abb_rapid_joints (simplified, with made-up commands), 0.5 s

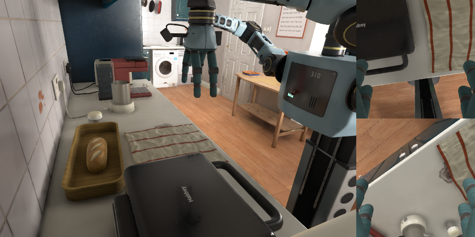R joints 5 115 12 102 -60 93 129, 405 -413 269, 11 5 -99, 39 92 9, 112, tips 19 -66 131, 19 66 131, -19 66 131, -19 -66 131. L joints 133 13 -120 59 -46 98 -51, 528 102 311, 0 0 -100, 0 -100 0, 112, tips 19 66 131, 19 -66 131, -19 -66 131, -19 66 131. Torso joints 718. Base. Camera 678 599 442, -19 -90 -40, -98 19 3
T_ROB_R: MoveAbsJ [5.3,115.3,11.8,101.8,-60.1,93.4,129.5], v10, fine, tool0;
T_ROB_R: g_MoveTo 111.7;
T_ROB_R: Set_thumb [18.6,-65.9,131.1];
T_ROB_R: Set_index [18.6,65.7,131.2];
T_ROB_R: Set_middle [-18.6,65.7,131.2];
T_ROB_R: Set_ring [-18.6,-65.7,131.2];
T_ROB_L: MoveAbsJ [132.8,12.9,-119.6,59.4,-46.0,97.9,-51.5], v10, fine, tool0;
T_ROB_L: g_MoveTo 111.7;
T_ROB_L: Set_thumb [18.6,66.1,131.0];
T_ROB_L: Set_index [18.6,-66.1,131.0];
T_ROB_L: Set_middle [-18.6,-66.1,131.0];
T_ROB_L: Set_ring [-18.6,66.1,131.0];
Set_torso [718.2];
Set_base [0.0,0.0,0.0];

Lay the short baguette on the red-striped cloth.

T_ROB_R: MoveAbsJ [38.9,104.0,-22.6,108.5,-58.7,91.6,130.3], v300, fine, tool0;
T_ROB_L: MoveAbsJ [132.6,12.8,-119.6,59.1,-46.0,98.0,-51.7], v10, fine, tool0;
